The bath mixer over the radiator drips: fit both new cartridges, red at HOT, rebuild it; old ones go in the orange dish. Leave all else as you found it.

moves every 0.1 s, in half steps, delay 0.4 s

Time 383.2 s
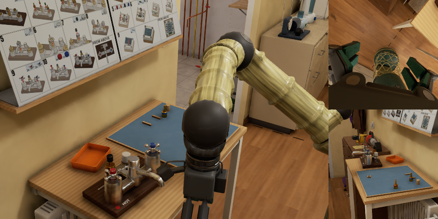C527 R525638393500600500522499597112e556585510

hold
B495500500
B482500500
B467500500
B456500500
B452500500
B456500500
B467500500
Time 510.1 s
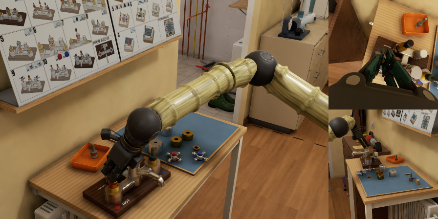C527 R470665465458587528555500584007e582605531

hold
hold
R500502500499500498524
R500498500
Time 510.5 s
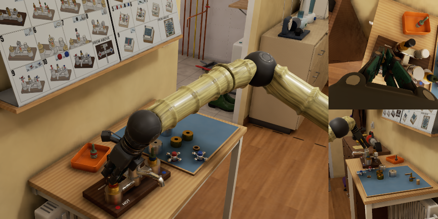C527 R470666466458586528555500584007e582606531

R500488500
R502472499
R505448502
R512430512
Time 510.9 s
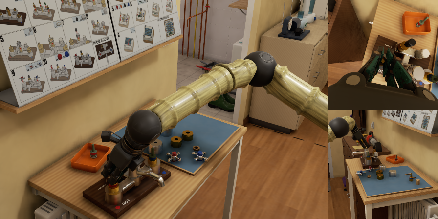C527 R470666466458587528555500584019e582606531

R533440535
R557458558
R569478572
R573488575e568500583
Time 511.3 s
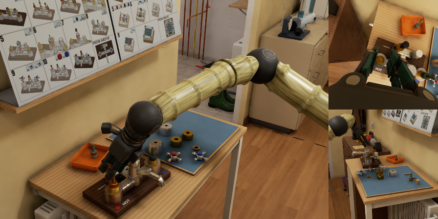C527 R470658466458587527555500584032e583603531

R576494576
R576498576
R571508571
R561520563
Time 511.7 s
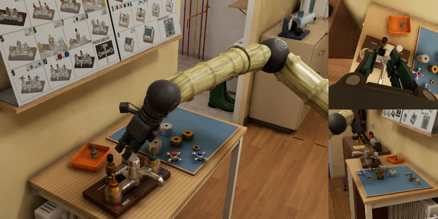C527 R483650479458586527555500584032e594598542

R537532538
R515538513
R502526499
R499508498500500500500
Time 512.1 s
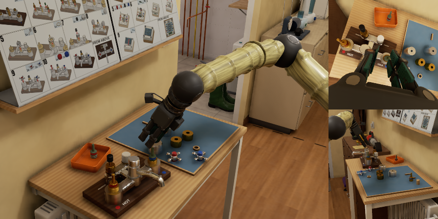C527 R498650495458586527555500584032e609599559

hold
hold
hold
hold
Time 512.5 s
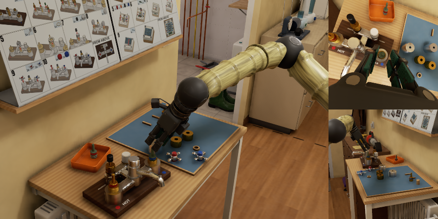C527 R501656498458587527555500584032e614602564

hold
R495512502
R488524508e491518504
R483534510
R482538513
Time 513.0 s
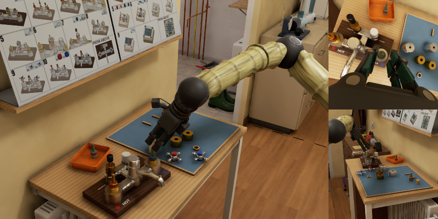C527 R502656498458587527555500584032e614602565

R486532508
R491522504
R496510502
R498502501
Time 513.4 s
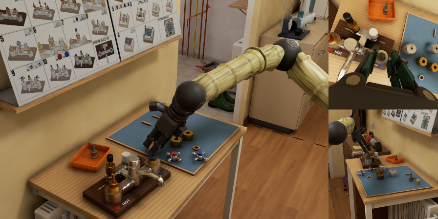C527 R499661500458587527555500584032e612605565

hold
hold
R501500497500500500468
hold
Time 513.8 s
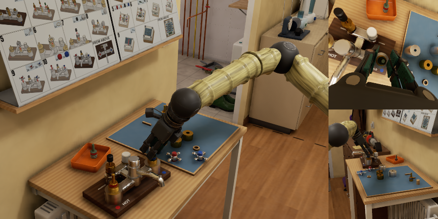C527 R497666501458587527555500584032e611607565

hold
R500500500
R498498501
R500486500
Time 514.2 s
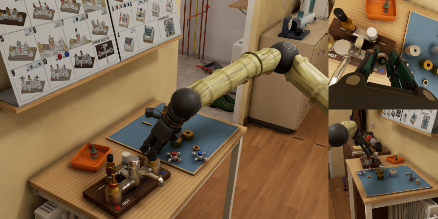C527 R497666501458587527555500584022e611607565

R497470499
R489458500
R474454505
R445460514
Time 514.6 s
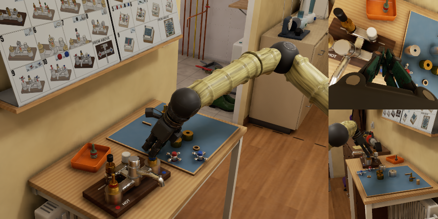C527 R497666501458587527555500584007e611607565

R419470521e462502469
R405484523e451512463
R400496525e447516460
R404514526e447522460
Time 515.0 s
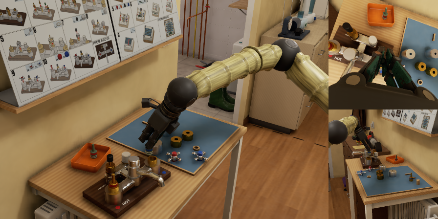C527 R493657502458587527555500584007e611604563

R408532524e445530461
R410544523
R410548523
R415548521
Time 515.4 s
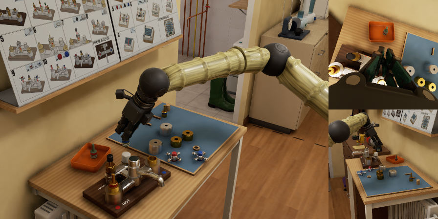C527 R472654508459587527555500584007e600606555

R423544519
R441534515
R461524511
R482510504
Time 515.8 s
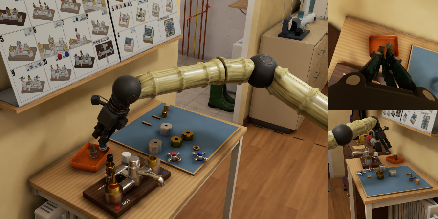C527 R452664513459587527555500584007e588613546

hold
R500498500
hold
hold
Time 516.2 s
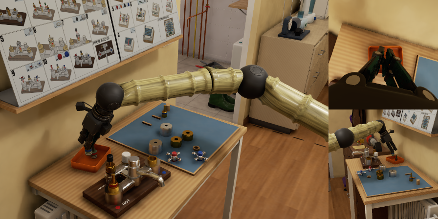C527 R440671516458587527555500584007e580620538

hold
hold
R504514498
R505530498
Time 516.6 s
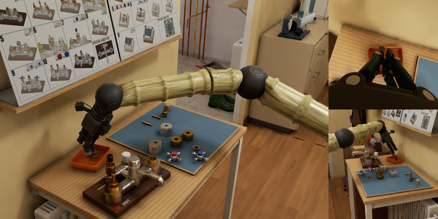C527 R440671516458587527555501584007e579620537

R504540498
R502538499
R501530497
R499518498
R500506500
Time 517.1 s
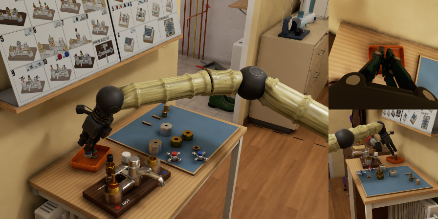C527 R441674515458587527555500584007e579622538

hold
R500502500
hold
R500502500502500499522
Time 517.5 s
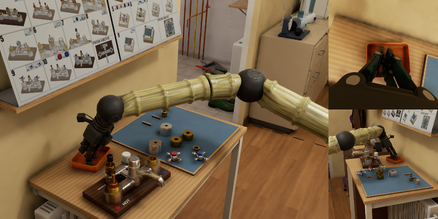C527 R441681515458587527555500584007e579624539

hold
R500498500
R500486500
R502470499
R510452507
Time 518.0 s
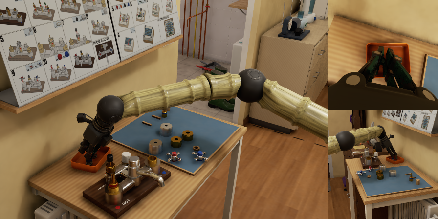C527 R441681515458587527555500584017e579624539

R521440521
R538448546
R556466567e554486568
R566488578
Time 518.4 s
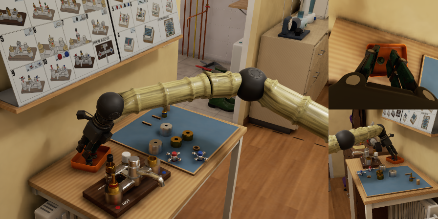C527 R441677516458587528555500584029e579623538

R567498582
R566502580
R566502580
R566502580
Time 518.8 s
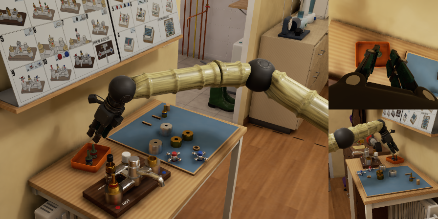C527 R451667527458586528555500584030e587618547

R568504579
R568502579e572514558
R566500580e573518555
R566502580
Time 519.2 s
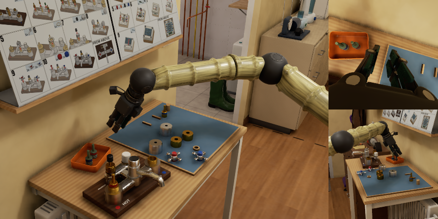C527 R465668545458586528555500584030e603617564

R566504580
R568502579
R568500579
R568502579
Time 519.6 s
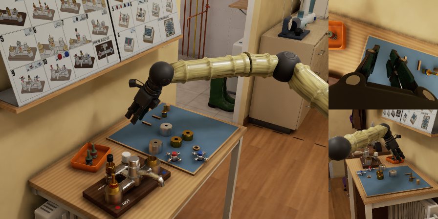C527 R480668563458586527555500584030e619620577

R566502578
R562502575e566528530
R559502568
R546502554
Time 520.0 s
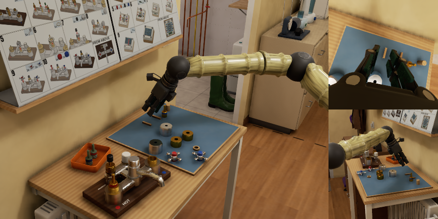C527 R495669581458586527555500584030e636623586

R531500534
R515498515
hold
hold
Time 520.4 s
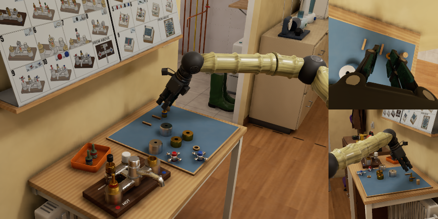C527 R509670597458587527555500584030e651629593

hold
hold
R492508506
R483520512
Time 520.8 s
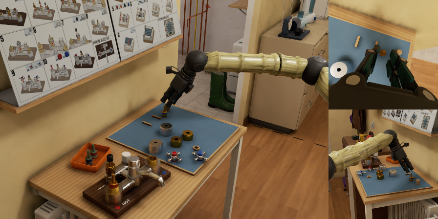C527 R512670600458587527555500584030e655630595

R478532514
R478536514
R483530512
R490520507
R496510502
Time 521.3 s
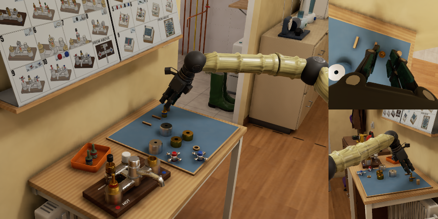C527 R510672602458587527555500584030e654630594

hold
R499498498
hold
hold
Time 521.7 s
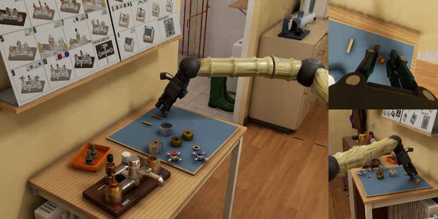C527 R506679605458587527555500584030e650631594

hold
R501498497500500500470
hold
hold
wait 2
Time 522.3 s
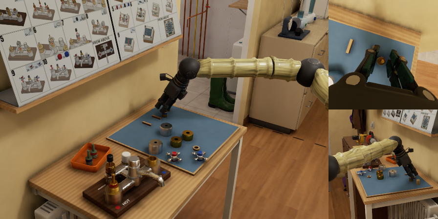C527 R506679605458587527555500584029e650632594

hold
R499488498
R499470498
R497456479
R495450445
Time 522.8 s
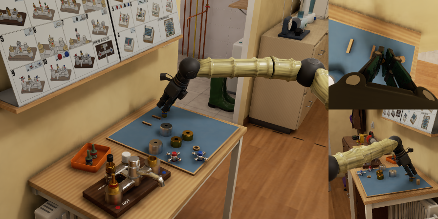C527 R506679605458587527555500584007e650632594

R493454416
R491464401e480482489
R491472397
R490478395
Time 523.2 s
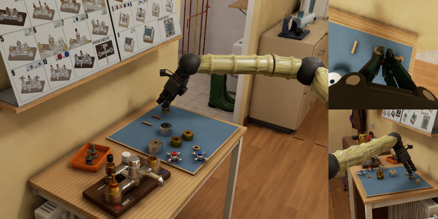C527 R505673602458587527555500584007e650630593

R491480392
R490482390
R489486393
R490486395e462480478
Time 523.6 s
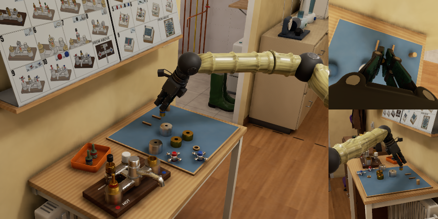C527 R504666580458586528555500584007e646625591

R491486392
R491486392
R489486393
R489486393
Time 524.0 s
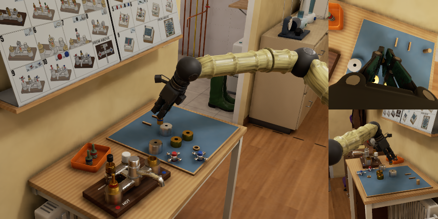C527 R502662557458587528555500584007e639619586

R491486392e451478463
R491486392
R490490395
R492492398
